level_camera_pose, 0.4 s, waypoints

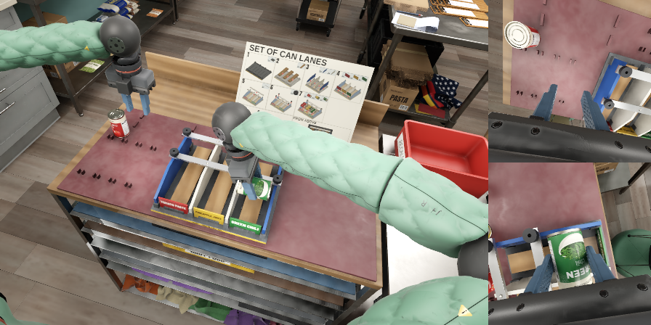R 74 626 469, 33 94 -9, -27 0 -96, 52. L -260 561 677, 0 100 0, 97 0 -24, 40. Camera 756, 5 75 66, 100 -7 0
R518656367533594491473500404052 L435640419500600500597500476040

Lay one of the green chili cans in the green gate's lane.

R519669367533594491473500404042
